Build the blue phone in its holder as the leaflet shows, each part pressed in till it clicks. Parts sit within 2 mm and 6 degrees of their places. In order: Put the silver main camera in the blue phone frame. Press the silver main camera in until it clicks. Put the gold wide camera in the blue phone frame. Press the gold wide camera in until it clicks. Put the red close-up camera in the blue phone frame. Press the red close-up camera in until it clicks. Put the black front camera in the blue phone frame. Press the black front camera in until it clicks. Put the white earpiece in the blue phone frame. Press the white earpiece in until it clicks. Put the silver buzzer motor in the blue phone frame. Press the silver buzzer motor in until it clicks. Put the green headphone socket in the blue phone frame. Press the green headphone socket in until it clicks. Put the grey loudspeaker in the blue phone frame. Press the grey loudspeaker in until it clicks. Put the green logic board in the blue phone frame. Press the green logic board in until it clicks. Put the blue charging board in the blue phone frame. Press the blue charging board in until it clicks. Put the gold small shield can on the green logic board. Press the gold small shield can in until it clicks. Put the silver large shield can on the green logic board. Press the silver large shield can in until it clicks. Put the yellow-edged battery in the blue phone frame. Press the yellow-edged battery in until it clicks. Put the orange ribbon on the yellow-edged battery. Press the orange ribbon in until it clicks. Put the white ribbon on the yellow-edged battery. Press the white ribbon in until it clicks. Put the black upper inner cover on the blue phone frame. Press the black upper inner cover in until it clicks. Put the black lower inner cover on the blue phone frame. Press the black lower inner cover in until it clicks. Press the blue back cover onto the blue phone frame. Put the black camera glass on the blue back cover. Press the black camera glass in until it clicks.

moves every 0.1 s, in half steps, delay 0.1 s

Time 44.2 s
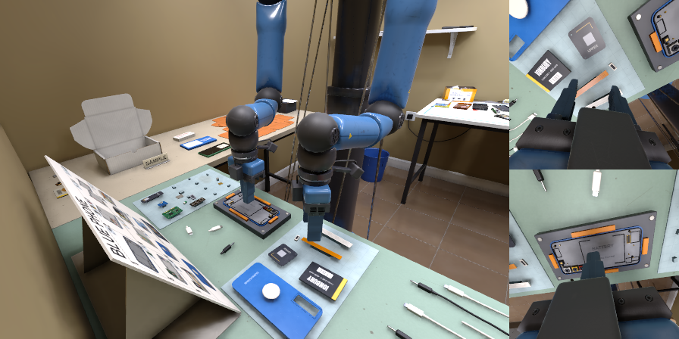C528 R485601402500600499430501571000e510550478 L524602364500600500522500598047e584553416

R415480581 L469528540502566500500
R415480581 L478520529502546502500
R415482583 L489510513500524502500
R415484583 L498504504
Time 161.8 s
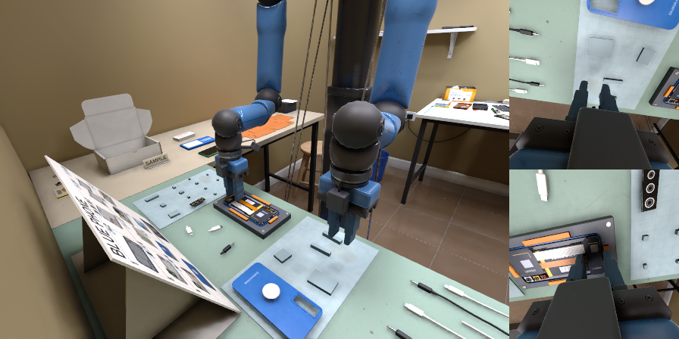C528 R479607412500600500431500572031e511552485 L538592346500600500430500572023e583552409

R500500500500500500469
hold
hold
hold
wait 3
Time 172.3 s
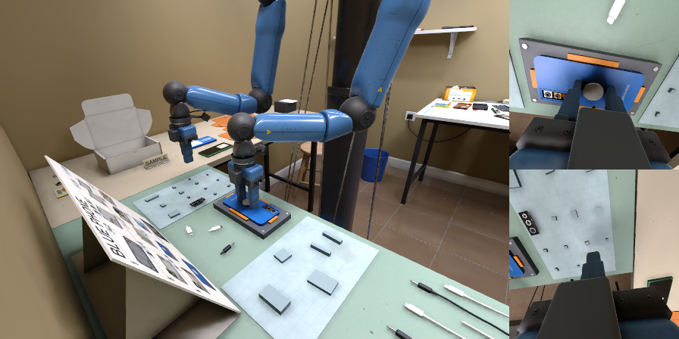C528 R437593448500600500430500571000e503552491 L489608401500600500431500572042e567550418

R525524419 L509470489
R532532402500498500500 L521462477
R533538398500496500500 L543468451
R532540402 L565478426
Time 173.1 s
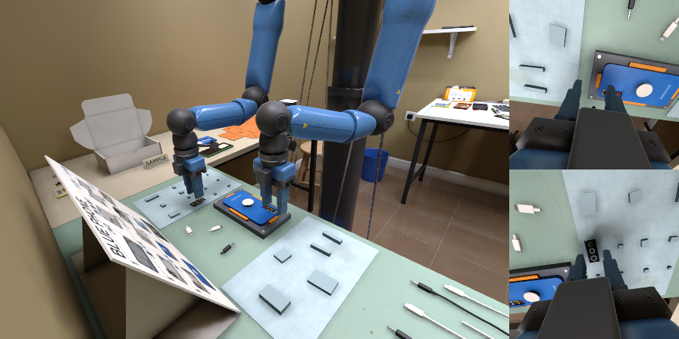C528 R448606414500600500428500569031e498548476 L511597376500600500431500572042e580552415

L578486413498498500500
L578486413
L578488413
L573488416
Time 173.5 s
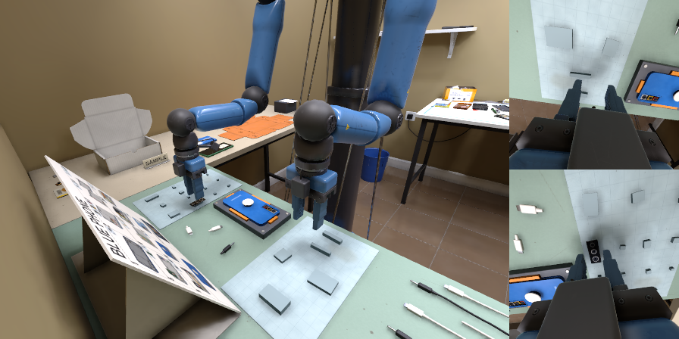C528 R448606414500600500428500569031e498548476 L527594359499600500430499571042e583552414

L558490432
L539494452
L519496477
L506498494
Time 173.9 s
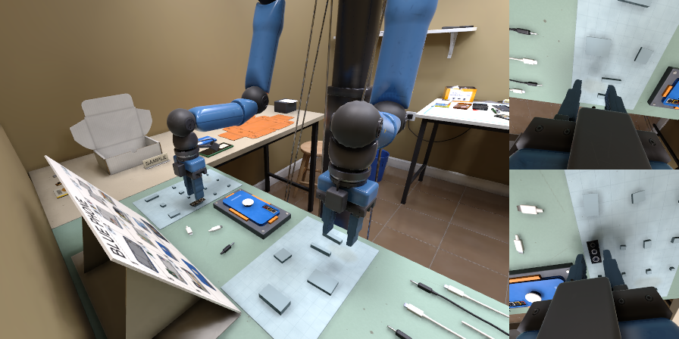C528 R448606414500600500428500569031e498548476 L538592346499600500430500571042e583552410

hold
hold
R500516500
R502532502
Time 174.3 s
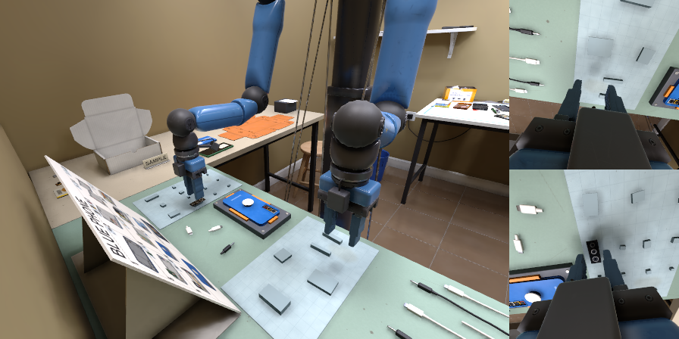C528 R448607414500600500428500569031e498548476 L538592346500600500430500571042e583552410

R502530502
R502522500
R500510500
hold
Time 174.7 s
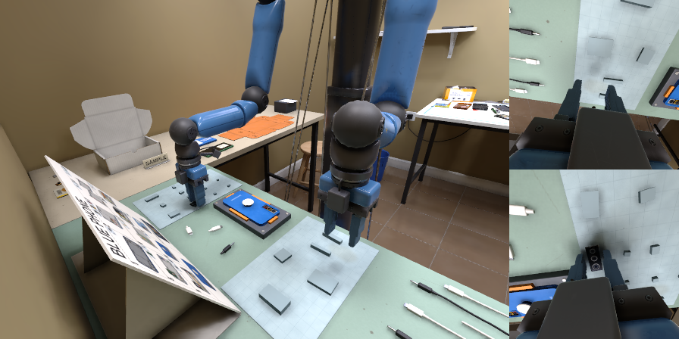C528 R448612414500600500428500569031e498548476 L538592346500600499430500571042e583552410

hold
R500500500500500500486
hold
hold
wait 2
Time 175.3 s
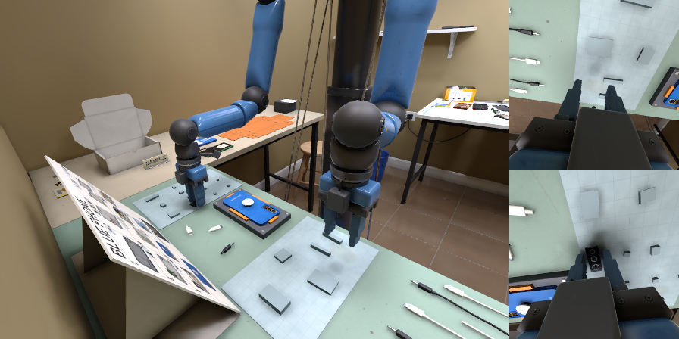C528 R448612414500600500428500569030e498548476 L538592346500600500430500571042e583552410

R502500500500500500494
R502498500
R500490500
R500482500
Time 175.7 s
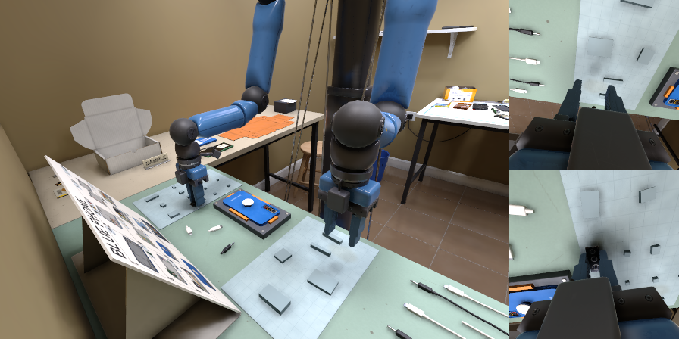C528 R448612414500600500428500569020e498548476 L538592346500600500430500571042e583552410

R500476500
R500476502
R500484502
hold
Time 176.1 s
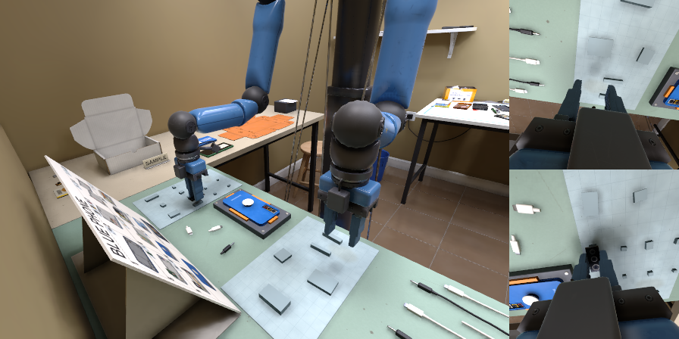C528 R448607414500600500428500569020e498548476 L538592346500600500430500571042e583552410

hold
hold
R518494493500516500500
R543490485500534500500
R566486478500554500500
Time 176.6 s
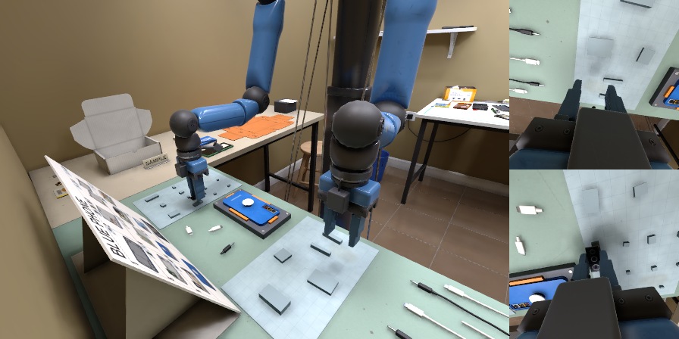C528 R451606413500600500434500575020e499548477 L538592346500600499430500571042e583552410

R582482473500572500500
R588484470500580500500
R590488470500584500500
R596490466500582498500
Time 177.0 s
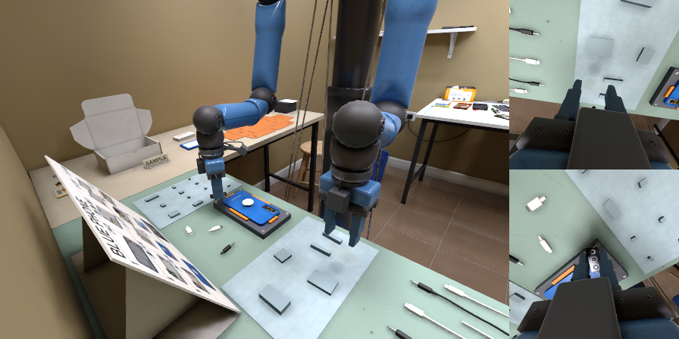C528 R472603406499600500491500600020e507550478 L538592346500600499430500571042e583552410

R604494465500578498500
R606502465500578500500
R602508464498580500500
R584508469498570500500
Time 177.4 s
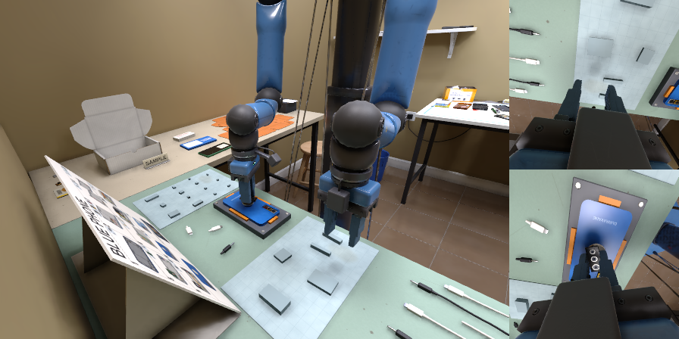C528 R492603399499600501543500590020e511550476 L538592346500600499430500571042e583552410

R564510478500554498500
R537516486500534498500
R516520495498514500500
R504512498498504500500
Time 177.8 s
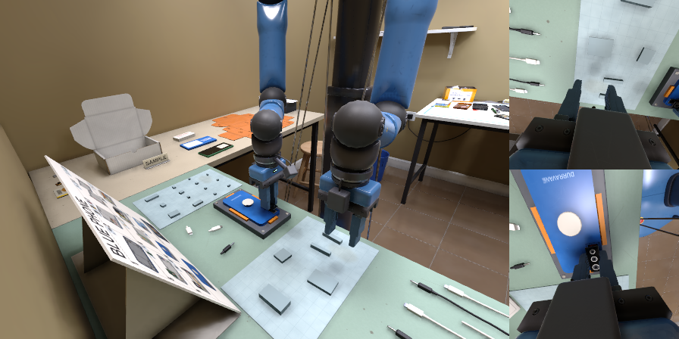C528 R504606395500600500571500570020e514549474 L538592346500600500430500571042e583552410

R500504502
hold
hold
R500504498
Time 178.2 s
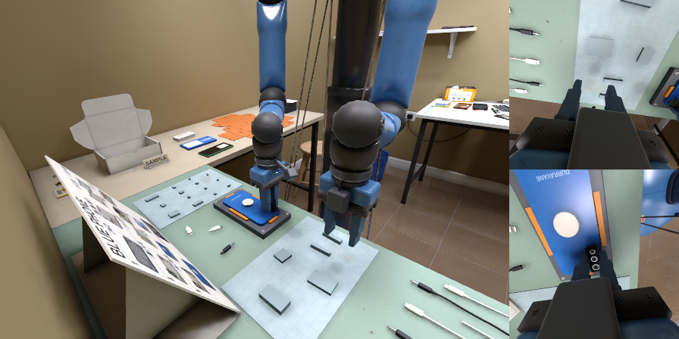C528 R505607395500600500572500570020e514550474 L538592346500600499430500571042e583552410

R500506498
R500504498
R500502500500500500510
R500500500500500500506
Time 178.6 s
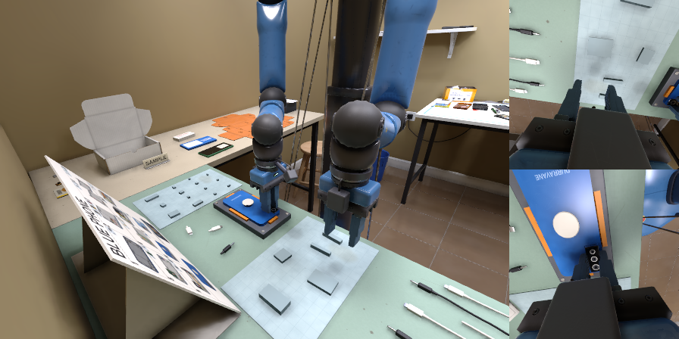C528 R505608394500600500572500570020e514549474 L538592346500600499430500571042e583552410

hold
hold
hold
hold
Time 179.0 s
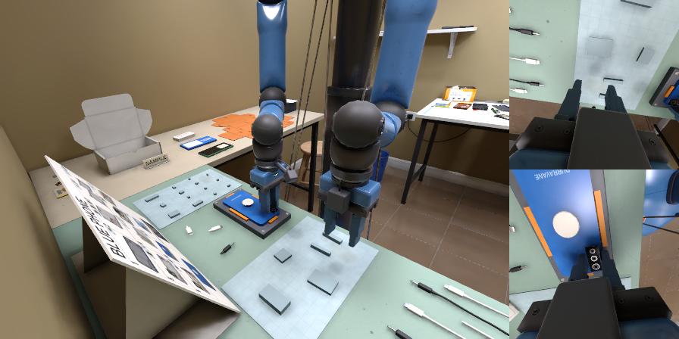C528 R505608394500600500572500570026e514549474 L538592346500600500430500571042e583552410

R500498500
R500494500
R500490500500500500474
R500492500
hold
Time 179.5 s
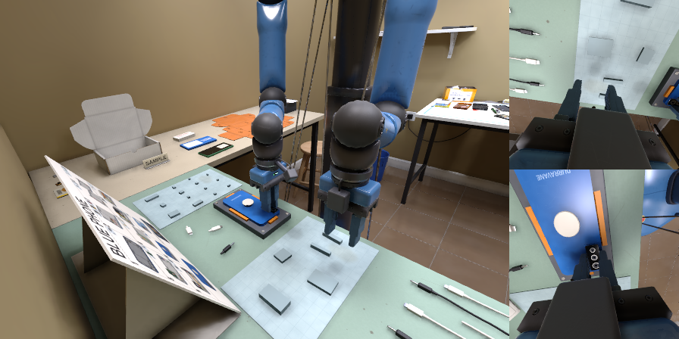C528 R505607394500600500572500570012e514549474 L538592346500600499430500571042e583552410

hold
R500502502
R500510502
R500518500
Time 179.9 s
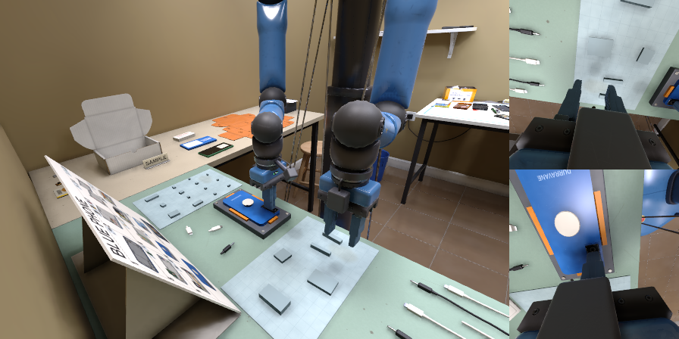C528 R504607394500600500572500570000e514549474 L538592346500600500430500571042e583552410

R500524500
R500534502
R500536502 L498502496
R500532502
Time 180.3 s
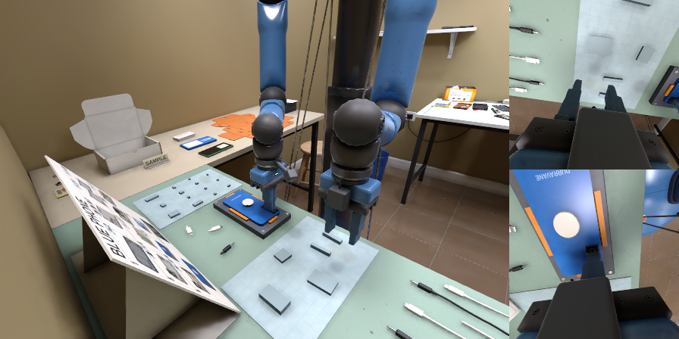C528 R504608394499600499572501570000e514549473 L539592347499600499430500572042e583552410

R500518502
R500506502
R500502500
hold
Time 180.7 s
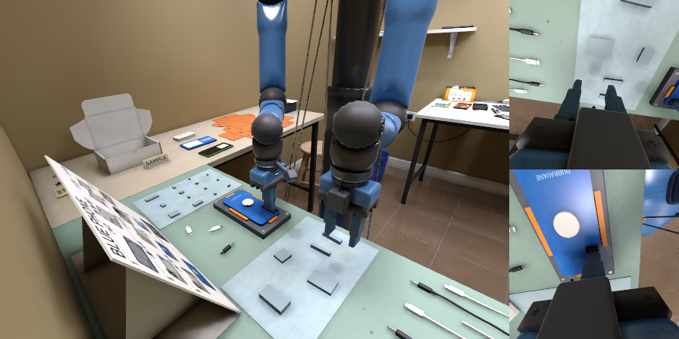C528 R504607394500600500572500570000e514550474 L538592346500600500430500571042e583552410

hold
hold
R500492500 L500500500500500500540
R500482502500498500540 L500502498500500500540
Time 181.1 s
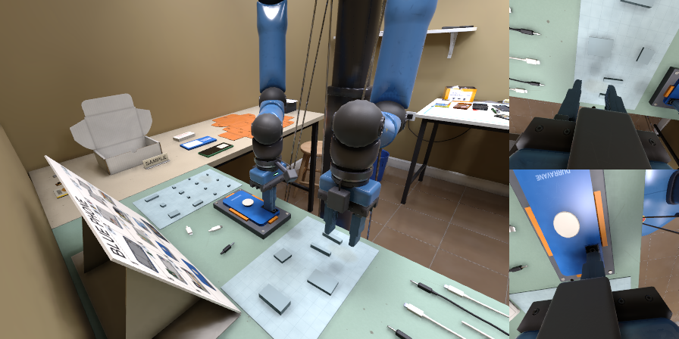C528 R504607394500600500572500570000e514550474 L538592346500600499430500571042e583552410

R498470506500490500540 L500500500500500500540
R493464512500476500540 L500498502500500500540
R484464523500450500540 L500498502500500500540
R476468537500426500540 L500500500500500500537
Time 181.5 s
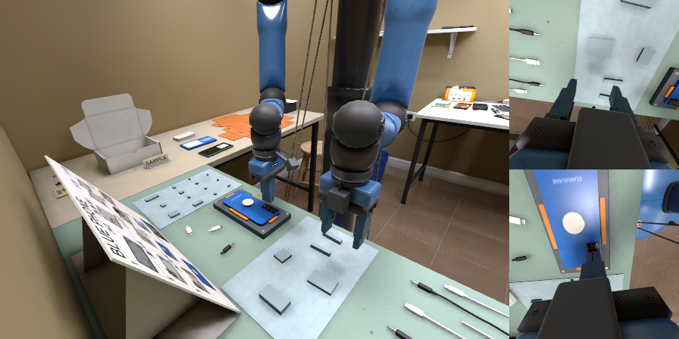C528 R503600396500600500561500579007e514550475 L538592346500600500430500571065e583552410

R471468544500416500540
R469468546502414500540
R473470540502414500540
R476472537500414500536
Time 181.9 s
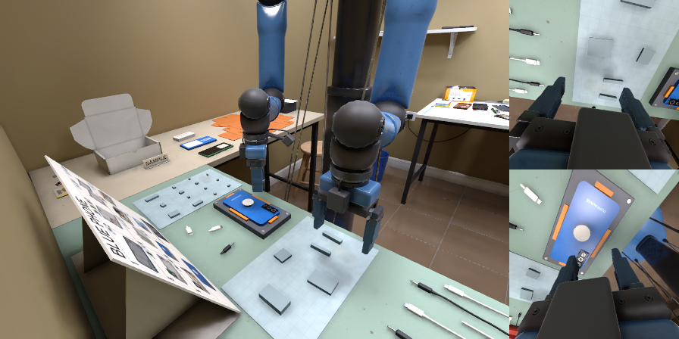C528 R496592407500600500493500600072e513552483 L538592346500600500430500571094e583552410

R478474537500416500500
R478476535502420500500
R480480529502434500500
R487484521500452500500
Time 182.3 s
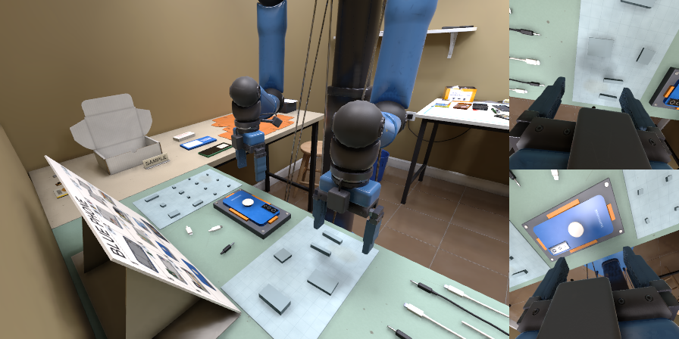C528 R491587414500600500439500579094e513552487 L538592346500600500430500571094e583552410

R493492510500474500500
hold
R500500500
hold
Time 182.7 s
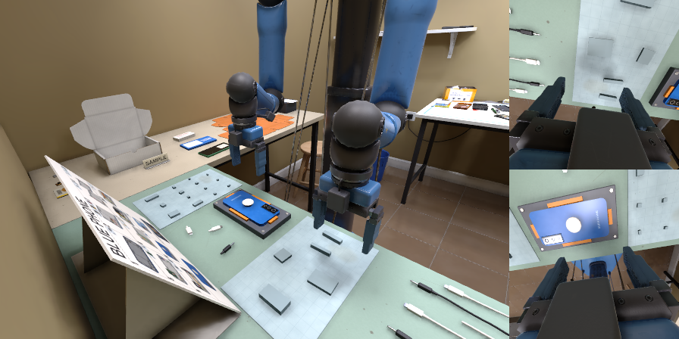C528 R490586416500600500430500571094e513552488 L538592346500600500430500571094e583552410

hold
hold
hold
hold
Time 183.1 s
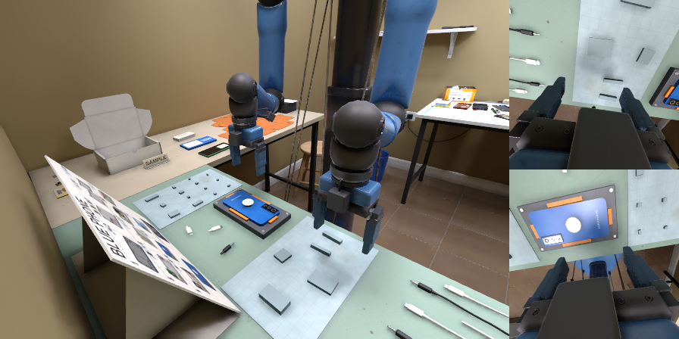C528 R490586416500600500430500571094e513552488 L538592346500600500430500571094e583552410

hold
hold
hold
hold
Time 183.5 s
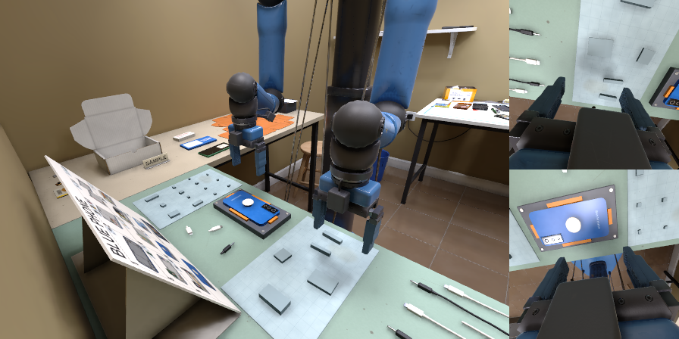C528 R490586416500600500430500571094e513552488 L538592346500600500430500571094e583552410

done
